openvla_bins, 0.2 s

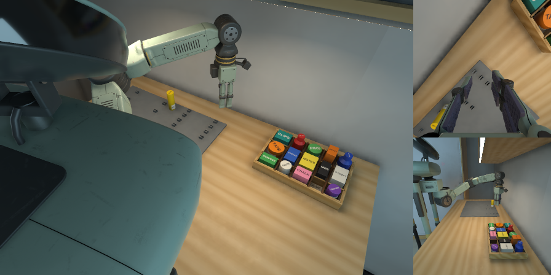R 61 -140 882, 1 70 71, 20 70 -69, 40. Base. Camera 677, 0 -70 -71

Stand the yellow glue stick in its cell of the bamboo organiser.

95 115 141 128 128 128 85 128 128 128
